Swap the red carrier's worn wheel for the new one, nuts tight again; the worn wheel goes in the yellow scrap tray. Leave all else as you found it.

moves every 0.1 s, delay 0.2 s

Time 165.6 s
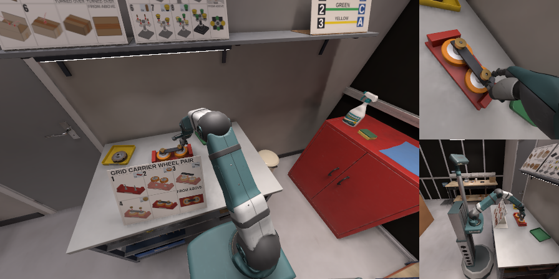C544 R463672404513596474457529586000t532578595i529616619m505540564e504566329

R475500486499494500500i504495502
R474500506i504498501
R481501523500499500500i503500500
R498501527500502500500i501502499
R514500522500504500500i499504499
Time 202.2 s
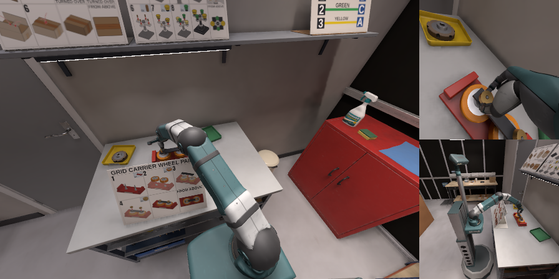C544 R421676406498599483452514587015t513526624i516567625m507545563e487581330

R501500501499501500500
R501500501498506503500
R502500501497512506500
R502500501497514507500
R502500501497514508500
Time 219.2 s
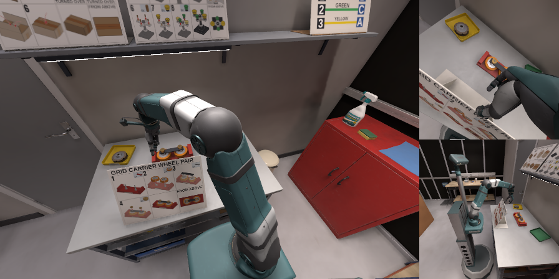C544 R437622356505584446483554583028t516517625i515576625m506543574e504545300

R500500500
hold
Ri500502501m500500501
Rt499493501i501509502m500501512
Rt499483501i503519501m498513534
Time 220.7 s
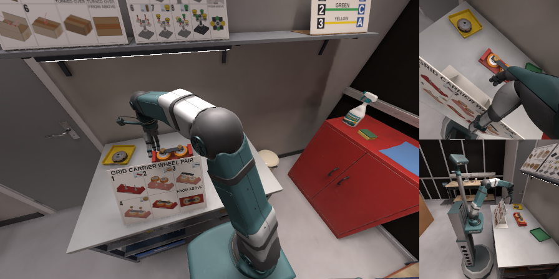C544 R437620354507583444483556581096t515488623i521606624m504606626e504544299

R503525486i500488500m500489500
R504527485500501500500t500509500i500490500m500488500
R503524487t500511500i500489500m500488500
R502518490t500512500i500489500m500488500
R502510494t500510500i500489500m500488500
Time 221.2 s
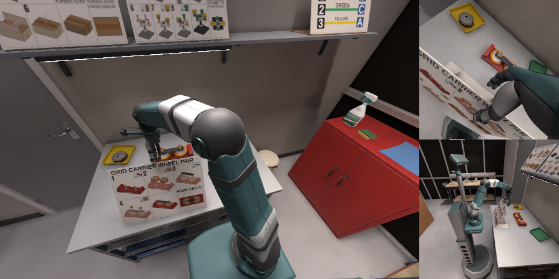C544 R438630348507583444483556581068t515506625i521587626m504591626e505543297

Rt500508500i500495500m500489500
R500500500t500502500i500495500m500494500
Rt500503500m500496500
R500500500t500503499i500495499m500498499
Rt500502500i500499500m500499500
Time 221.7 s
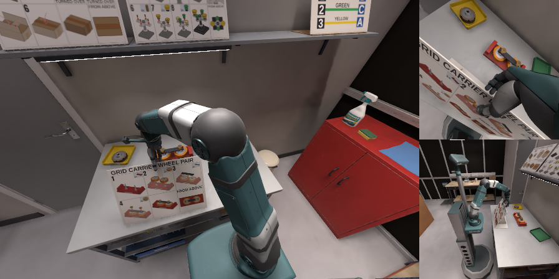C544 R439635345507583444483556581039t515520625i521574626m504573626e505543296

Rt500505500i500495500m500495500
hold
Rt500505500i500494500m500495500
Rt500506500i500494500m500495500
Rt500505500i500494500m500495500
Rt500505500i500494500m500495500
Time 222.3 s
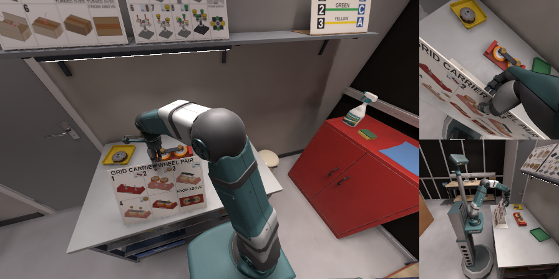C544 R439635345507583444483556581026t515526625i521567626m504567625e505543296

Rt500505500i500494500m500495500
Rt500505500i500494500m500495500
Rt500505500i500494500m500495500
Rt500506500i500494500m500494500
Rt500506500i500494500m500494500
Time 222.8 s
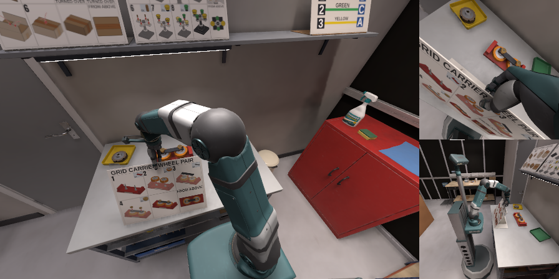C544 R439635345507583444483556581010t515534625i521558626m504560626e505543296

Rt500506499i500499499m500494499
Rt500503498i500496498m500499499
Rt501511496i499491497m500498498
Rt502518493i499486495m500496497
Rt502520492i498485494m501494497
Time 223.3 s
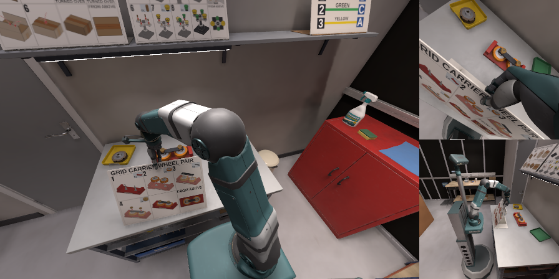C544 R439635345507583444483556581000t515538625i521554626m504554626e505543296

hold
R500498500
R500493500m500495498
R500489502
R498488508500499500500
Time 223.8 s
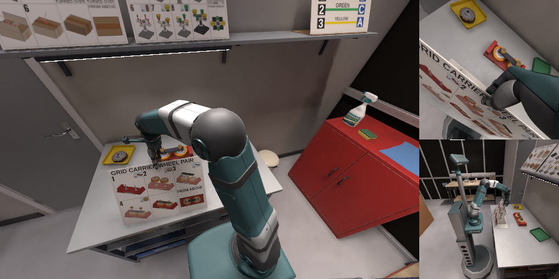C544 R439635345507583444483556581000t514540624i518552626m505553625e505543296

R496490517
R493494528500498500500
R492498535500497500500
R491499538500497499500
R491500537500497500500
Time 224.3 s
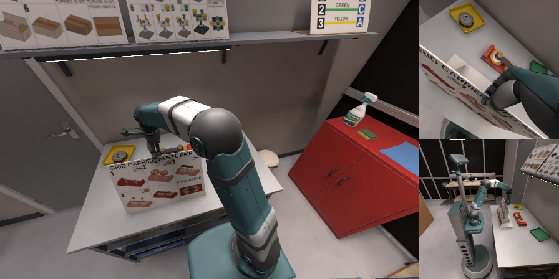C544 R437630353508583445482556581000t514539624i518552626m504553625e503545300

R492502533500497500500
R495505525
R497508513500499500500
R499509504
R501509500
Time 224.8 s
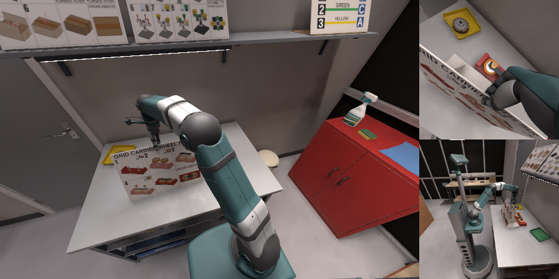C544 R433632371512583445478556580000t514539624i518552626m504553625e496556312

R501507500
hold
hold
R500500499t504517493m500496498
Rt502507498i501495498m500498499
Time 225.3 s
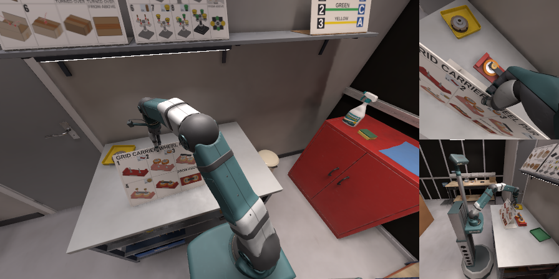C544 R433636372512583445478556580000t514539624i518552626m504553625e495557314

Rt500499500i500501500m500501500
Rt500497500i499503500m500503500
Rt500496500i499505500m500505500
Rt501486499i499517499m500515500
Rt501479500i501524500m500521501
Rt501483500i502519500
Ri503510500
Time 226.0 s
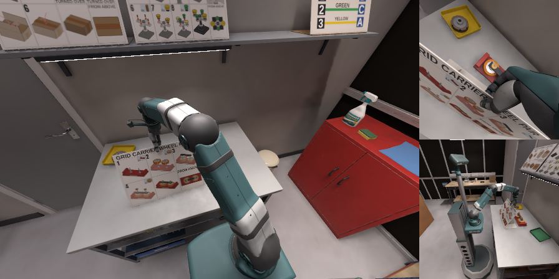C544 R433636372512583445478556580018t514530624i518562625m504563625e495557314

hold
hold
Ri501500500
hold
R499493504
R498483509
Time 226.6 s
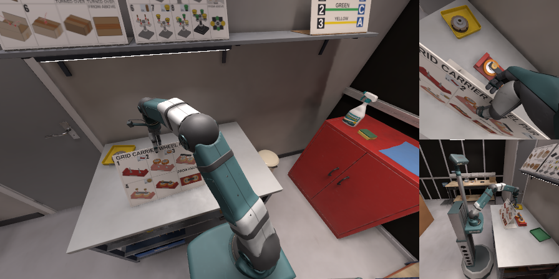C544 R433636372512583445478556580046t515516624i521577625m504577626e495557314

R497474514
R496467517
R503463508503497502500
R513464494505492504500
R523468479507489505500
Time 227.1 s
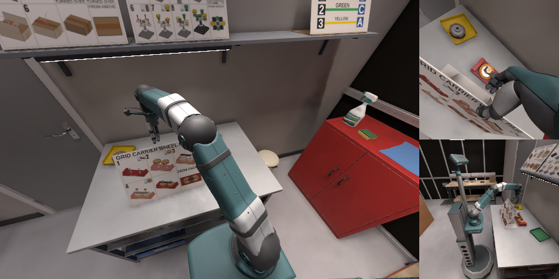C544 R431623378512583446477555580046t515516624i521577625m504577626e494560316

R527475472508488505500
R525482472508490504500
R521486477507491503500
R513491486504494502500
hold
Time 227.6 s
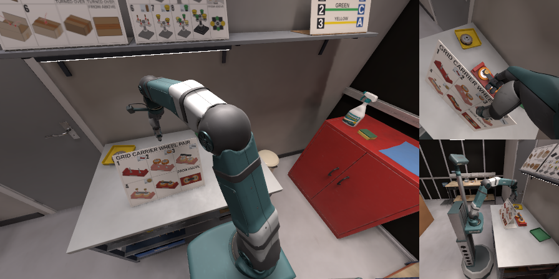C544 R443609367513591461458541581046t515516624i521577625m504577626e508544300

hold
hold
hold
hold
R500499499
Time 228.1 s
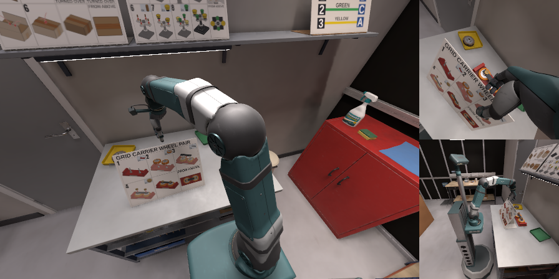C544 R445608365514592464454538580046t515516624i521577625m504577626e512540295

hold
hold
hold
hold
hold
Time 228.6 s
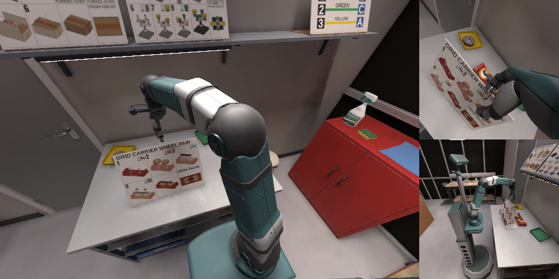C544 R445608364514592464454539580046t515516624i521577625m504577626e512540295

hold
hold
hold
hold
hold
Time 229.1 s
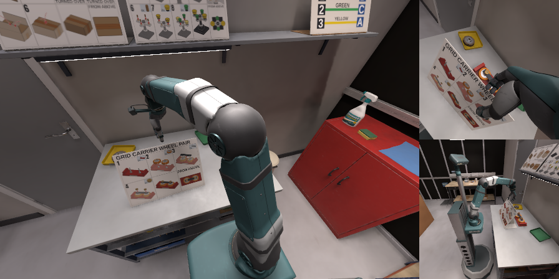C544 R445608364514592464454539580046t515516624i521577625m504577626e512540295

done
